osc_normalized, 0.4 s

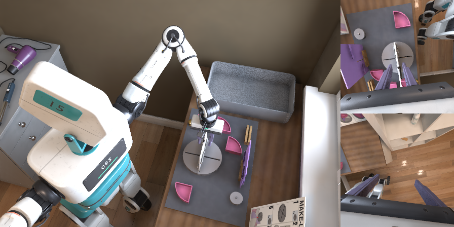R 420 -335 356, 0 0 -100, 0 -100 0, 128. L 319 395 179, 0 0 -100, -94 -35 0, 36. Base. Camera 612 -233 1418, -34 44 -83, 81 58 -2

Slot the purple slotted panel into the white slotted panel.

[0.000, 0.000, 0.000, 0.000, 0.000, 0.000, -1.00, 0.227, 0.086, 0.238, 0.000, 0.000, 0.000, 0.45, 0.000, 0.000, 0.000]
